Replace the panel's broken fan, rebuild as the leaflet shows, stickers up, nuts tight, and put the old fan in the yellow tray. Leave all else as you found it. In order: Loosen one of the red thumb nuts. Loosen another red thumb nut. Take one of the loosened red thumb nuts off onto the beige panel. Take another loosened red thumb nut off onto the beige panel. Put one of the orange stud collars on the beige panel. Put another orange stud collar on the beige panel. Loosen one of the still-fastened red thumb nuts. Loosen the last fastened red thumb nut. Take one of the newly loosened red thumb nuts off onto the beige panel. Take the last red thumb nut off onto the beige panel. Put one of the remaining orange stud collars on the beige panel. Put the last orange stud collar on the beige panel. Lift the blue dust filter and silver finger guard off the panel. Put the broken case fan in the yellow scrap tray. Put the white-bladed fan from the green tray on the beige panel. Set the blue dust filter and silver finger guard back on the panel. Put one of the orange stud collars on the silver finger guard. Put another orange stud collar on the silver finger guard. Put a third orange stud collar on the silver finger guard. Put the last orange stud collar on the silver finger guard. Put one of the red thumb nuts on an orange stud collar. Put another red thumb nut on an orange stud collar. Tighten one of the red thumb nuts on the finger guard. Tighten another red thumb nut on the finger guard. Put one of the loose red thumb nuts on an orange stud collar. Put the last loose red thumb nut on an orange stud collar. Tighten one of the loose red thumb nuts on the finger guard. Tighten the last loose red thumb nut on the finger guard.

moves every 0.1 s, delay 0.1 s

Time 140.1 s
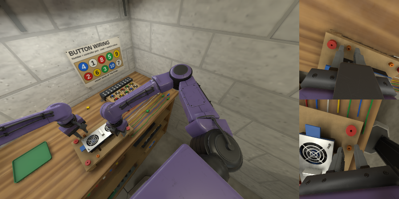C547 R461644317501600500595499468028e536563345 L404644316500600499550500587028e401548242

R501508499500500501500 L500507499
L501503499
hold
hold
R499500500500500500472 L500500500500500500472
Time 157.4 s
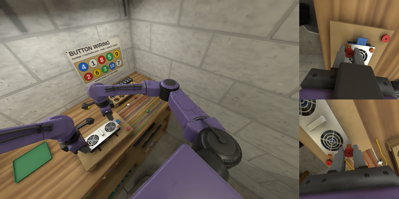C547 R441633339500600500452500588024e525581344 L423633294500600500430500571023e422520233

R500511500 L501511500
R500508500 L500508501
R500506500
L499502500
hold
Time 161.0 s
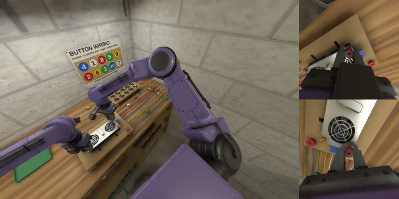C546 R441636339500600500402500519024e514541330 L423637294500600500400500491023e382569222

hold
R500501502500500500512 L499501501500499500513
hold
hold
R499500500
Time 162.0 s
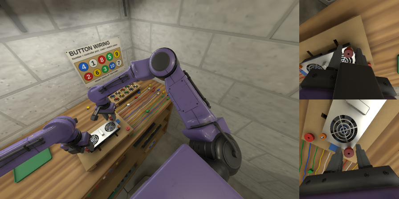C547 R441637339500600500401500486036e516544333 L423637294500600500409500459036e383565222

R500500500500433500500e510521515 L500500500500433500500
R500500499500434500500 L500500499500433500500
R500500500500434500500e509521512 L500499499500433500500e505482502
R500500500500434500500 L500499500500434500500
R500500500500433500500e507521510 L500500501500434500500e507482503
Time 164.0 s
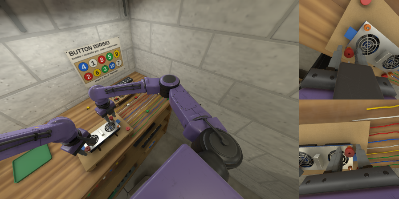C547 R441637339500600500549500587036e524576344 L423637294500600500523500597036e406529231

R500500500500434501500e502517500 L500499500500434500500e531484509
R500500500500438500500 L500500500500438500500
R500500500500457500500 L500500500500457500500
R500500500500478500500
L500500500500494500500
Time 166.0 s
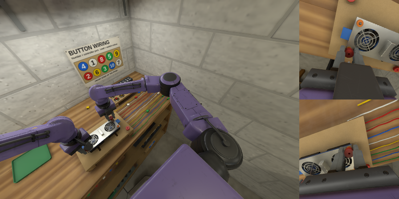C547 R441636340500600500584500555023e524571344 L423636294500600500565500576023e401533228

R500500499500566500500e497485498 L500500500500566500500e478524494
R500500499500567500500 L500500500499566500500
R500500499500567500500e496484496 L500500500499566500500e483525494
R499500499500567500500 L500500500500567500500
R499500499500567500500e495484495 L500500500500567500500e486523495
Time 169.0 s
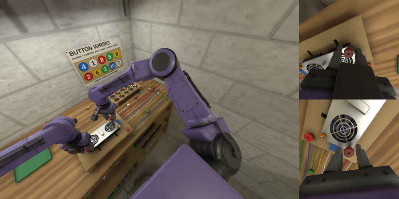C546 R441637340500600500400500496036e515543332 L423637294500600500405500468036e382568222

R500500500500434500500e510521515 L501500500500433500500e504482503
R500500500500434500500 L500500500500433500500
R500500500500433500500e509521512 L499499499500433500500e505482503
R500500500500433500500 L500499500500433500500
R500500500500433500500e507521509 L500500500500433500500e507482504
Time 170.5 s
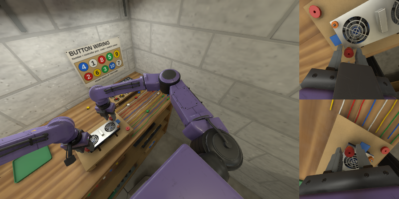C547 R441637339500600499600500502036e524569343 L423637294500600500596500529036e395540227

R499500500500434500500 L500500500500433500500
R500500500500433500500e502517501 L500500500500433500500e524479509
R500500500500433500500 L500499500500433500500
R500500499500433500500e501517500 L500499500500434500500
R500500500500434500500 L500499500500434500500e530481509
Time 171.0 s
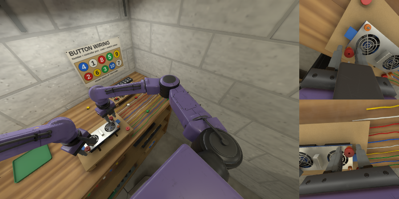C547 R441637339500600500549500587036e524576344 L423637294500600500523500597036e405530231

R500500499500434500500 L500500500500434500500
R500500500500437500500 L500500500500437500500
R500500500500456500500e500511499 L500500500500456500500
R500500500500478500500
L500500500
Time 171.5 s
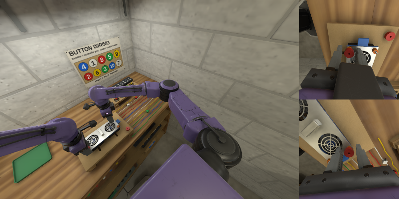C547 R441637339500600500457500590036e524582344 L423637294500600500433500575036e419522235

R499500500500499500464 L499500500500500500464
hold
hold
hold
R501500500500504500500 L500500500500504500500
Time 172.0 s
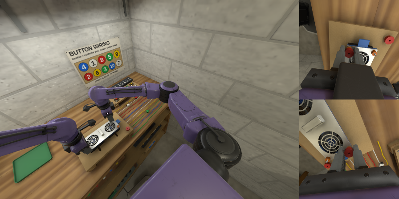C547 R441637339500600500452500588024e524584344 L423637294500600500430500571024e420522236

R501500500500524500500 L500500500500523500500
R501500500500546500500e500490501 L500500500500545500500
R501500500500561500500 L500500500500561500500
R501500500500566500500 L500500500500566500500e468517488
R501500500500567500500 L500500500500566500500
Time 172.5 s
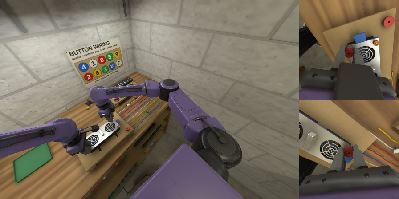C547 R441637339500600500505500600024e525581344 L423638294500600500478500597024e414524234

R501500500500567500500e500485500 L500500500500566500500e467522488
R501500499500567500500 L500500500500566500500
R501500499500567500500e499485499 L500500500500567499500e470524490
R501500499500567500500 L501500500500567499500
R500500499500566500500e498485498 L501500500500567499500e476526491
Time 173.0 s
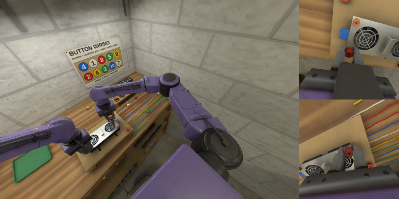C547 R441637340500600500589500546024e524573344 L423637294500600500573500569024e401533229

R500500499500566500500 L501500500500566500500
R500500499500567500500e498484497 L501500500500566500500e480526492
R500500499500567500500 L501500500500566500500
R500500499500567500500e497484496 L501500500500567500500e484525495
R500500499500566500500 L501500500500567500500
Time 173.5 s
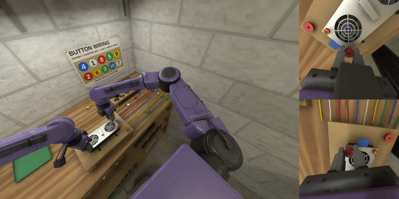C547 R441637340500600500579500438024e523563342 L423637294500600500593500462024e390546225

R500500499500567500500e496483495 L501500500500567500500e488524496
R500500499500567500500 L501500500500566500500
R499500499500567500500e494482493 L501500500500566500500e491522496
R499500500500566500500 L501500500499567500500
R499500500500566500500e493483491 L501500500499567500500e492521498
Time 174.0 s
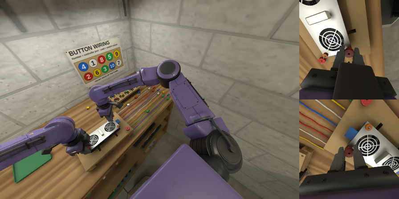C547 R441637339500600500487500401024e520555339 L423637294500600500515500401024e385556223

R499500500500567500500 L501500500500567500500
R500500500500567500500e492482489 L501500500500566500500e493521498
R500501500500567499500 L501500500499567500500
R500501500500567499500e490482487 L501500500499567500500e496519498
R500501501500567499500 L501500500499567500500
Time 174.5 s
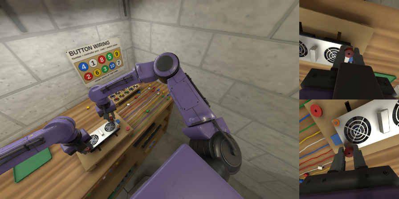C547 R441637339500600500408500461024e517546334 L423637294500600500422500438024e383565222

R500501501501563500500e489484486 L500500500499563500500e497518498
R500501501501543500500 L500500500500543500500
R500500501501521500500 L500500500500522500500
R500500501500506499500
hold
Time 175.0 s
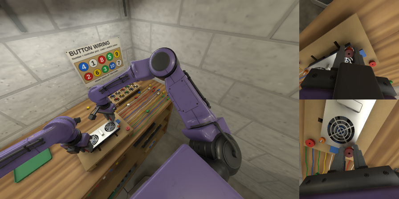C547 R441637339500600500402500520024e514542331 L423637294500600500400500492024e382570222

hold
hold
R501500501500499500512 L500500500500499500512
hold
hold
R500500500500500499500
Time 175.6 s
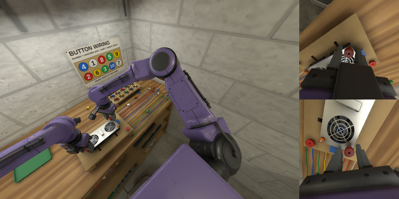C547 R441637340499600500402499520036e515542331 L423637294500600500400500492036e382570222

R500500499500496499500 L500500499500496500500
R500500499500477500500 L500500499500477500500
R500500499500455500500e508513511 L500500500500455500500e502488502
R500500500500440500500 L501499500500440500500
R500500501500434500500e510520515 L501499500500435500500e504483503
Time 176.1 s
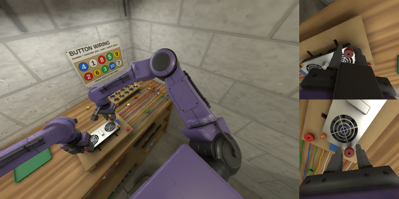C547 R441637339500600500400500495036e515544332 L423637294500600500405500468036e382567222

R500500501500433500500 L501499500500434500500
R500500500500433500500e509520513 L500500500500433500500e505483504
R500500500500434500500 L500500500500433500500
R500500500500434500500e508521511 L500500500500433500500e506482503
R500500500500433500500 L500500500500433500500
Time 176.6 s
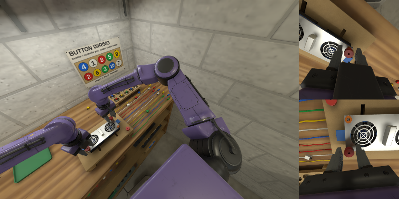C547 R441637339500600500462500407036e520554339 L423637294500600500489500401036e385557223

R500500500500433500500e507521509 L500500500500433500500e508481503
R500500500500433500500 L500499500500434500500
R500500500500434500500 L500499500500434499500e510480504
R500500500500434500500 L500499500500434499500
R500500499500434500500e505519505 L500500500500433499500e512479505
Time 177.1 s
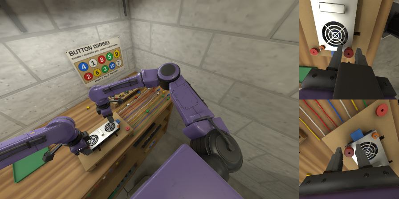C547 R441637340500600500552500415036e522561341 L423637294500600500573500432036e388550225

R500500500500433500500 L500500500500433500500
R500500499500433500500e504520504 L500500500500433500500e515478506
R500500500500433500500 L500499500500433500500
R500500500500434500500 L500499499500434500500e519478507
R500500500500434500500 L500499499500434500500
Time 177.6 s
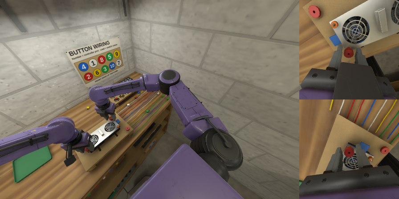C547 R441637339500600500600500502036e523569343 L423637294500600500596500529036e395540227

R500500500500433500500e503518502 L500500500500434500500e523479508
R500500500500433501500 L500500500500433500500
R500501500500433500500e502519501 L500500500500433500500e527480509
R500500500500434500500 L500499500500433500500
R500500500500434500500e501517500 L500500500500434500500e529482510
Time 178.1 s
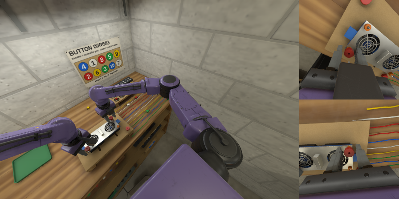C547 R441637339500600500549500587036e524576344 L423637294500600500523500597036e406529231

R500499500500433500500 L500500500500434500500
R500500500500437500500e501516499 L500500500500438500500
R500500500500456500500 L500499500501457500500
L500499500501478500500
R500500500500494500500
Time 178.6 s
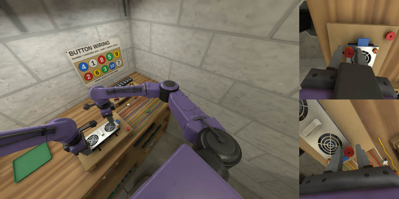C547 R441637339500600500457500590036e524583344 L423637294500600500434500575036e419522235

R500500499500499500464 L499500499500499500464
hold
R500500500 L500500500
hold
R500500500500504500500 L500500500499505500500
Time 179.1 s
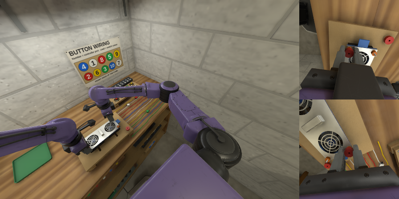C547 R441637339500600500452500588024e525583344 L423637294500600500429500571023e420522235

R500500500500524500500 L501500500499524500500e486506496
R500500500500546500500 L501500500499545500500
R500500500500561500500e500487501 L501500500500560500500e467515490
R500500500500565500500 L501500500500566499500
R500500500500566500500e499485501 L501500500500567499500
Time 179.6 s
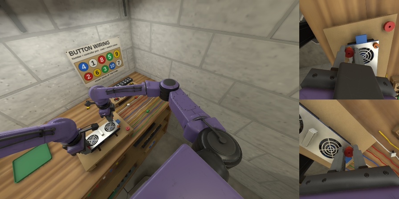C547 R441637339500600500495500600024e525580344 L423637294499600500467500594023e414524233

R500500500500567500500 L501500500499567499500
R500500500500567500500e499486500 L501500500499567499500e469524490
R500500500500567500500 L501500500499567500500
R500500500500566500500e499486499 L500500500500567500500e473526492
R500500500500567500500 L500500500500567500500
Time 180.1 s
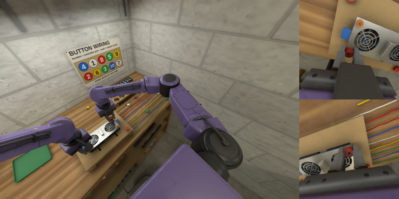C547 R441637340500600500589500546024e524572344 L423637294500600500572500569023e398536228

R500500500500567500500e498485498 L500500500500567500500e478527492
R500500500500567500500 L500500500499567500500
R500500500500566500500e497484497 L500500500499567500500e484525494
R500500500500566500500 L500500500500566500500
R500500500500567500500e496484496 L500500500500566500500e487524495
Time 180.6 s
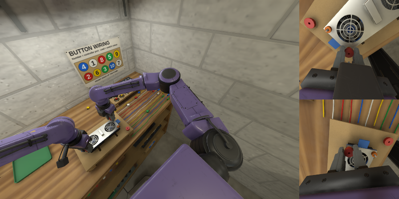C547 R441637339500600500590500456024e523565343 L423637294500600500598500482023e391545226

R500500500500567500500 L500500500500566500500
R500500500500567500500e495483494 L500500500500567500500e489523496
R500500500500567500500 L500500500500567500500
R500501500500567500500e494482493 L500500500500567500500e492523496
R500501500500567500500 L500500500500567500500
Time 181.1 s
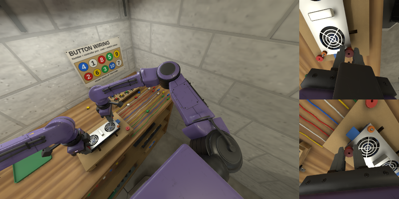C547 R441637339500600500507500400024e521557340 L423637294500600500535500406023e386555224

R500501500500567500500e493483491 L500500500500567500500e494521497
R500501500500566500500 L500500500500567500500
R500501500500566500500e492482489 L500500500500567500500e495519498
R500501500500567500500 L500500500500567500500
R500501500500567500500e490482486 L500500500500566500500e497519498
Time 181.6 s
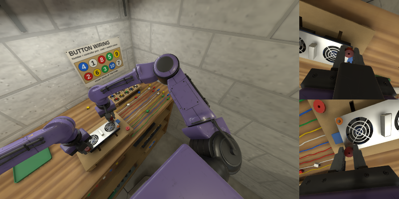C547 R441637339500600500412500452024e517547335 L423637294500600500429500430023e383565222

R500501500500563500500 L500500500500563500500
R500501500500543500500 L500500500500544500500
R501501500500521500500
hold
hold
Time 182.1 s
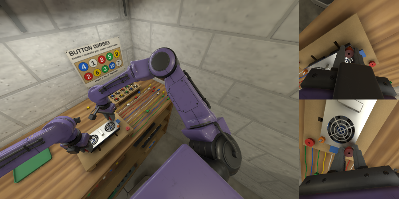C547 R441637339500600500402500519024e514542330 L423637294501600500400501491023e382569222

L500500500500500501500
R500501500500500499513 L500500500500500501513
hold
R500500500
hold
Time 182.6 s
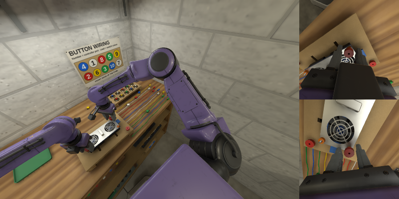C547 R441637339500600500402500520037e514542330 L423637294500600500400500492036e382569222

R500499500500496501500 L500500500500496500500
R500500500500476501500e506508509 L500500500500477500500e500497500
R500500500500454500500 L500500500500455500500
R500500500500439500500e511519516 L500500500500440500500e502486502
R500500501500435500500 L501500500500434500500
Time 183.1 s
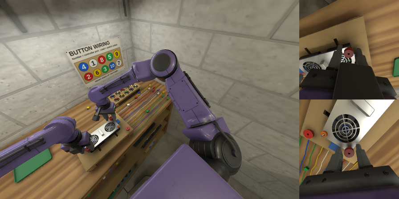C547 R441637339500600500401500485037e515544332 L423638294500600500409500459036e382568222

R500500500500434500500e511521514 L501500500500433500500e504483502
R500500500500433500500 L500500500500433500500
R500500500500433500500e509521511 L500500500500433500500e505481503
R500500500500434500500 L500499500500433500500
R500500500500434500500e507520509 L500499500500434500500e506481503
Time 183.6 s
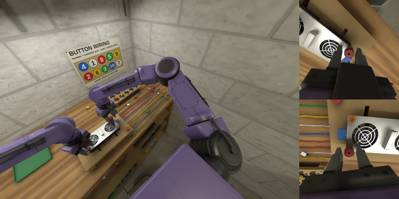C547 R441637339500600500462500407037e519553338 L423638294500600500489500401036e384559223

R500500500500433500500 L500499500500434500500
R500500500500433500500e506520507 L500500499500434500500e508482503
R500500500500433500500 L500500499500433500500
R500500500500434500500e505519506 L500500500500433500500e510480504
R500500500500434500500 L500499500500433500500
